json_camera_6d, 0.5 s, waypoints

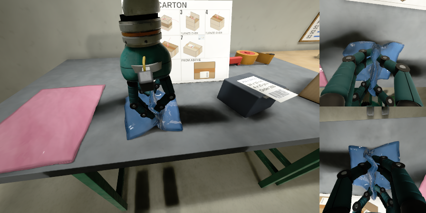R -16 9 273, 7 75 66, -99 15 -7, 0, tips 0 -8 142, 12 5 145, -12 6 146. L -33 -53 349, 5 76 65, 99 -14 8, 1, tips 0 14 145, 12 -4 147, -12 -4 146. Base. Head -7 40. Camera 235, 0 -76 -65
{"right": {"position": [-0.016, 0.009, 0.273], "rotation": [0.151, 0.643, -0.750, -0.986, 0.150, -0.070], "gripper": 0.000, "thumb": [0.000, -0.008, 0.142], "index": [0.012, 0.005, 0.145], "middle": [-0.012, 0.006, 0.146]}, "left": {"position": [-0.033, -0.053, 0.349], "rotation": [-0.148, -0.638, 0.755, 0.987, -0.138, 0.077], "gripper": 0.001, "thumb": [0.000, 0.014, 0.145], "index": [0.012, -0.004, 0.147], "middle": [-0.012, -0.004, 0.146]}, "base": [0.000, 0.000, 0.000], "head": [-0.124, 0.705]}

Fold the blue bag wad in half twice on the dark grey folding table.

{"right": {"position": [-0.023, 0.023, 0.282], "rotation": [0.151, 0.646, -0.748, -0.988, 0.102, -0.112], "gripper": 0.000, "thumb": [0.000, 0.010, 0.133], "index": [0.012, -0.012, 0.136], "middle": [-0.012, -0.012, 0.136]}, "left": {"position": [-0.042, -0.044, 0.358], "rotation": [-0.155, -0.639, 0.754, 0.988, -0.093, 0.124], "gripper": 0.000, "thumb": [0.000, -0.011, 0.132], "index": [0.012, 0.017, 0.136], "middle": [-0.012, 0.015, 0.136]}, "base": [0.000, 0.000, 0.000], "head": [-0.122, 0.703]}
